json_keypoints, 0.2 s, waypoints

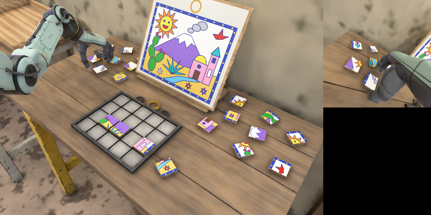R 702 355 54, -1 0 -100, 96 -27 -1, 76, tips 19 9 148, 31 103 150, 8 104 150, -13 49 80. Base. Camera 118 -471 674, 57 46 -68, 62 -78 0
{"arm": {"points": [703.1, 355.4, 174.4, 656.2, 367.9, 54.6, 748.5, 342.1, 54.1], "thumb": [19.2, 8.5, 148.3], "index": [31.1, 103.1, 149.8], "middle": [7.8, 103.7, 149.7], "ring": [-13.3, 48.5, 79.7]}, "base": [0.0, 0.0, 0.000]}

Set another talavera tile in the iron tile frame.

{"arm": {"points": [708.1, 351.8, 164.4, 661.6, 363.8, 44.5, 753.6, 339.2, 44.3], "thumb": [19.2, 8.6, 148.3], "index": [31.1, 102.6, 149.8], "middle": [7.7, 103.9, 149.7], "ring": [-13.3, 48.5, 78.9]}}
